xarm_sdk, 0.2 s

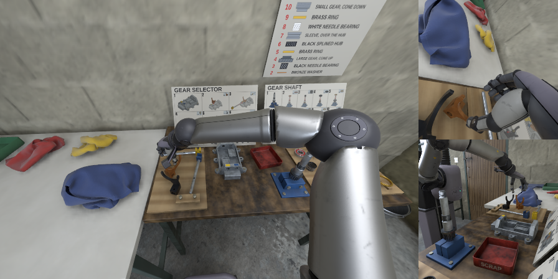R 484 117 128, 6 6 -100, 65 75 8, 50, tips 13 7 105, 18 70 106, 3 70 105, -10 70 102. Base. Camera 135 -7 520, 75 -6 -66, -7 -100 0
arm.set_servo_cartesian([483.8, 117.3, 128.4, 175.2, 0.0, 139.0])
arm.set_gripper_position(530)
arm.move_thumb(12.6, 7.3, 104.7)
arm.move_index(17.6, 70.1, 105.7)
arm.move_middle(3.4, 70.1, 105.4)
arm.move_ring(-10.5, 70.2, 102.3)
base.move(0.0, 0.0, 0.0)

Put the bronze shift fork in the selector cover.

arm.set_servo_cartesian([483.4, 115.7, 117.8, 175.2, 0.0, 138.5])
arm.set_gripper_position(318)
arm.move_thumb(12.6, 18.3, 104.7)
arm.move_index(17.6, 59.1, 105.7)
arm.move_middle(3.4, 58.1, 105.4)
arm.move_ring(-10.5, 58.2, 102.3)
base.move(-0.1, 0.1, 0.0)
